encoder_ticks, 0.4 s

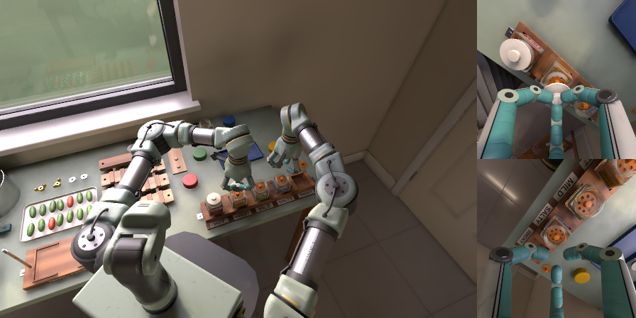R joints 105 6 -103 57 -107 108 132, 608 -41 139, 0 -1 -100, 47 88 -1, 25, tips 0 -21 132, 17 10 132, -18 10 132. L joints 90 23 -76 105 -134 131 66, 459 72 124, 0 0 -100, 86 52 0, 13, tips 0 15 132, 12 -7 132, -12 -7 132. Torso joints 260. Base. Camera -30 -196 929, 57 31 -76, 49 -87 1
3243,2122,876,2693,835,3279,3545,25,0,-21,132,17,10,132,-18,10,132,3074,2313,1188,3244,526,3534,2799,13,0,15,132,12,-7,132,-12,-7,132,260,0,0,2048

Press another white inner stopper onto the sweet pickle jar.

3244,2120,876,2692,836,3280,3544,25,0,-20,132,18,10,132,-18,10,132,3073,2316,1188,3247,526,3533,2799,0,0,12,131,7,-4,129,-7,-4,130,260,0,0,2048
